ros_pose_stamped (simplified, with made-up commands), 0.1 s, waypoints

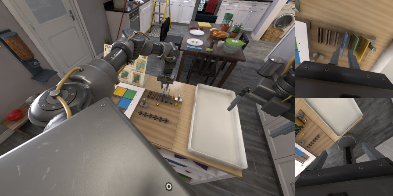R 457 -25 1305, 0 0 -100, 0 -100 0, 110. L 597 421 1014, 0 0 -100, 48 -88 0, 26. Base. Head 48 50. Camera 102 57 1614, 43 48 -77, 74 -67 0
right_pose: {position: {x: 0.4567, y: -0.0248, z: 1.3045}, orientation: {x: 1.000, y: 0.000, z: 0.000, w: 0.000}}
right_gripper: {position: 0.1100}
left_pose: {position: {x: 0.5966, y: 0.4208, z: 1.0141}, orientation: {x: 0.969, y: 0.245, z: 0.000, w: 0.001}}
left_gripper: {position: 0.0260}
base: {forward: 0.0000, left: 0.0000, turn_left: 0.000}
head: {pan: 0.839, tilt: 0.872}

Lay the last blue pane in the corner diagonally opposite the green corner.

right_pose: {position: {x: 0.4560, y: -0.0253, z: 1.3043}, orientation: {x: 1.000, y: 0.000, z: 0.000, w: 0.000}}
left_pose: {position: {x: 0.5969, y: 0.4212, z: 0.9966}, orientation: {x: 0.969, y: 0.245, z: -0.002, w: -0.003}}
head: {pan: 0.837, tilt: 0.872}
